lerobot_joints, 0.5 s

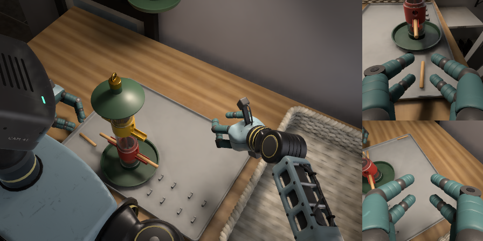R joints 83 82 -87 123 114 -40 56, 462 -168 218, 36 70 -61, 89 -46 -1, 23, tips 18 -20 131, 19 20 131, -19 19 131, -19 -20 131. L joints -20 48 11 107 112 -89 0, 328 242 79, -6 -89 -45, -100 7 0, 23, tips 19 20 131, 19 -20 131, -19 -19 131, -19 20 131. Torso joints 688. Base. Camera -49 -355 970, 50 31 -81, 54 -84 1
{"right_j1.pos": 82.9, "right_j2.pos": 82.0, "right_j3.pos": -86.8, "right_j4.pos": 123.5, "right_j5.pos": 113.6, "right_j6.pos": -40.3, "right_j7.pos": 56.2, "right_grip.pos": 21, "right_thumb_x.pos": 18.4, "right_thumb_y.pos": -19.6, "right_thumb_z.pos": 131.1, "right_index_x.pos": 18.6, "right_index_y.pos": 19.5, "right_index_z.pos": 131.1, "right_middle_x.pos": -18.6, "right_middle_y.pos": 18.9, "right_middle_z.pos": 131.2, "right_ring_x.pos": -18.6, "right_ring_y.pos": -19.6, "right_ring_z.pos": 131.1, "left_j1.pos": -19.7, "left_j2.pos": 48.2, "left_j3.pos": 11.3, "left_j4.pos": 106.8, "left_j5.pos": 112.1, "left_j6.pos": -88.9, "left_j7.pos": 0.1, "left_grip.pos": 21, "left_thumb_x.pos": 18.6, "left_thumb_y.pos": 19.7, "left_thumb_z.pos": 131.3, "left_index_x.pos": 18.6, "left_index_y.pos": -19.5, "left_index_z.pos": 131.2, "left_middle_x.pos": -18.6, "left_middle_y.pos": -19.3, "left_middle_z.pos": 131.0, "left_ring_x.pos": -18.6, "left_ring_y.pos": 19.6, "left_ring_z.pos": 130.9, "t1.pos": 687.5, "forward.pos": 0.0, "left.pos": 0.0, "turn_left.pos": 0.0}

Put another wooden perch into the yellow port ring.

{"right_j1.pos": 82.9, "right_j2.pos": 82.1, "right_j3.pos": -86.8, "right_j4.pos": 123.6, "right_j5.pos": 113.6, "right_j6.pos": -40.3, "right_j7.pos": 56.2, "right_grip.pos": 21, "right_thumb_x.pos": 18.4, "right_thumb_y.pos": -19.7, "right_thumb_z.pos": 131.1, "right_index_x.pos": 18.6, "right_index_y.pos": 20.0, "right_index_z.pos": 131.1, "right_middle_x.pos": -18.6, "right_middle_y.pos": 19.3, "right_middle_z.pos": 131.3, "right_ring_x.pos": -18.6, "right_ring_y.pos": -19.7, "right_ring_z.pos": 131.1, "left_j1.pos": -14.5, "left_j2.pos": 44.9, "left_j3.pos": 1.5, "left_j4.pos": 101.0, "left_j5.pos": 107.2, "left_j6.pos": -87.6, "left_j7.pos": -5.4, "left_grip.pos": 21, "left_thumb_x.pos": 18.6, "left_thumb_y.pos": 18.9, "left_thumb_z.pos": 130.5, "left_index_x.pos": 18.6, "left_index_y.pos": -19.5, "left_index_z.pos": 131.4, "left_middle_x.pos": -18.6, "left_middle_y.pos": -19.6, "left_middle_z.pos": 131.3, "left_ring_x.pos": -18.6, "left_ring_y.pos": 19.4, "left_ring_z.pos": 131.1, "t1.pos": 687.6, "forward.pos": 0.1, "left.pos": 0.0, "turn_left.pos": 0.0}
